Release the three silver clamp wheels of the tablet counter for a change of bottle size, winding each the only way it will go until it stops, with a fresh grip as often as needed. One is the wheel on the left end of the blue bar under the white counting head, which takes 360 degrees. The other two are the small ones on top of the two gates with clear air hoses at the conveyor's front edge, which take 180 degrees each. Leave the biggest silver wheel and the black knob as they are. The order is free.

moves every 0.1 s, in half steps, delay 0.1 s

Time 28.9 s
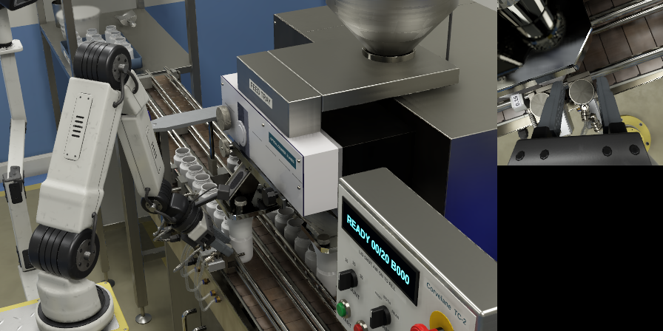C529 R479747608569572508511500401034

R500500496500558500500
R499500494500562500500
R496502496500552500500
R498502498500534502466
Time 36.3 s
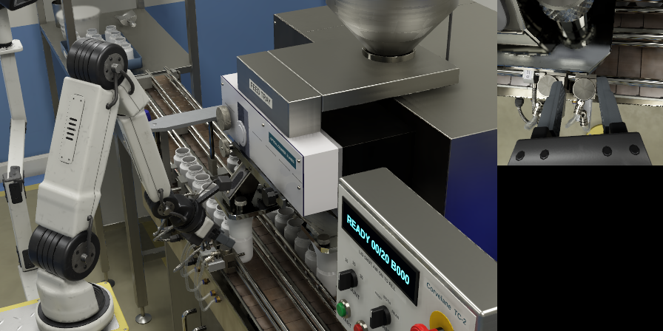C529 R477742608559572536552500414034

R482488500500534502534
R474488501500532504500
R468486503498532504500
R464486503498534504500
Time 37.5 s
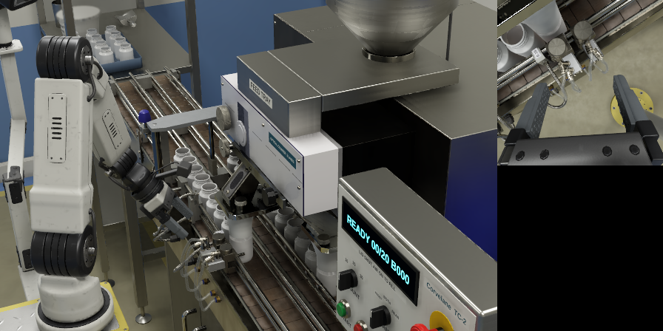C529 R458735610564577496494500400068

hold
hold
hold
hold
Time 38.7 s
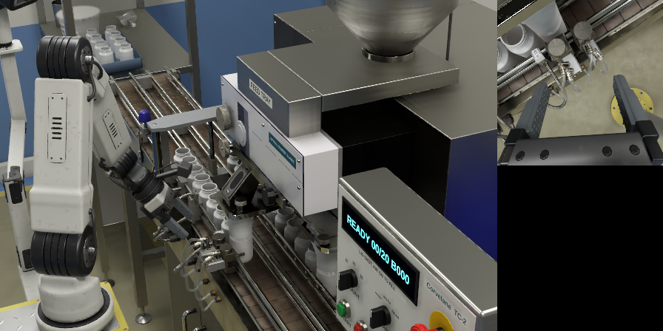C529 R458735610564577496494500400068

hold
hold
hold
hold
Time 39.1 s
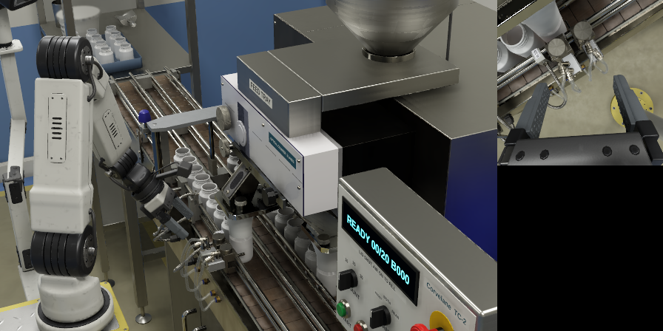C529 R458735610564577496494500400068

done
